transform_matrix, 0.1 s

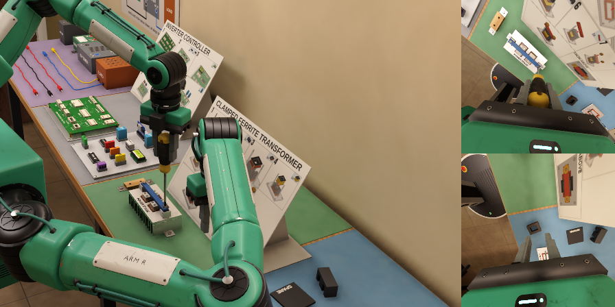R 435 -312 182, 0 1 -100, 99 -16 0, 30. L 479 -67 222, 0 0 -100, 40 -92 0, 31. Camera -213 -1099 922, 57 66 -49, 77 -63 6
right matrix: 0.159 0.987 -0.002 0.435 0.987 -0.159 0.010 -0.312 0.010 -0.004 -1.000 0.182; gripper: 0.030
left matrix: 0.917 0.398 -0.002 0.479 0.398 -0.917 0.002 -0.067 -0.001 -0.002 -1.000 0.222; gripper: 0.031

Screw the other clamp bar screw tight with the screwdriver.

right matrix: 0.158 0.987 -0.002 0.435 0.987 -0.158 0.009 -0.313 0.009 -0.004 -1.000 0.182
left matrix: 0.917 0.399 -0.004 0.479 0.399 -0.917 0.001 -0.067 -0.003 -0.002 -1.000 0.221; gripper: 0.000
